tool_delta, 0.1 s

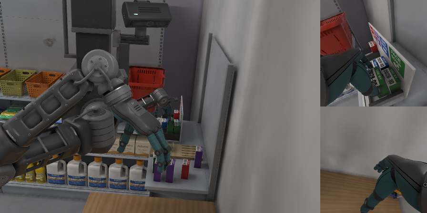R -13 389 641, 1 100 0, 90 -1 -45, 96, tips 15 -12 123, 21 106 124, 4 106 125, -13 107 122. L 120 815 1780, 28 96 -2, -4 -1 -100, 33, tips 15 -13 124, 15 -77 125, 6 -46 62, -10 -43 55. Base. Camera 953, 3 38 92, 100 -7 0

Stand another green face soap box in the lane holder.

R500500500 L496500523500500500485t501487499i501512498m500500500r500501501 B500500500
